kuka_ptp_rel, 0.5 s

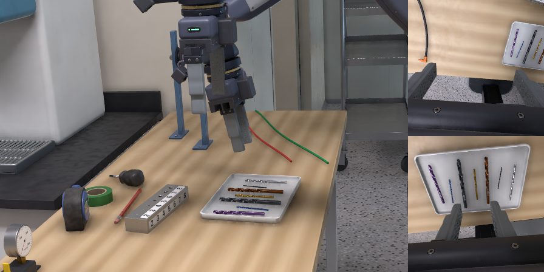R joints -20 48 9 78 -19 75 42, 473 -8 964, -20 1 -98, -7 -100 0, 40. L joints -13 20 -1 84 -20 81 16, 473 202 1100, 0 0 -100, 0 -100 0, 110. Torso joints 516. Camera 217 1161 1327, 26 -92 -28, -97 -25 -7

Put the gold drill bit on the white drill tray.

END
